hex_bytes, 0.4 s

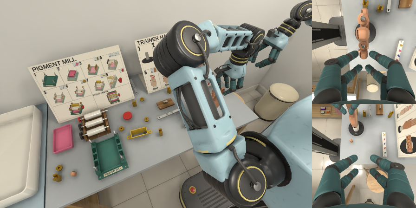R 444 439 579, -46 87 -20, -40 0 92, 26, tips 18 -21 131, 19 21 131, -19 21 131, -19 -21 131. L 282 475 451, 0 100 -5, -38 4 92, 22, tips 19 19 131, 19 -20 131, -19 -11 130, -19 11 131. Base. Camera 676, -3 79 62, 100 3 0

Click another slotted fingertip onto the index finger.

800800800800800800C3980080080080080080080080080080080080080B7FE785800800800C5D8007DA7FF80084180A80080080080080E80B800800800
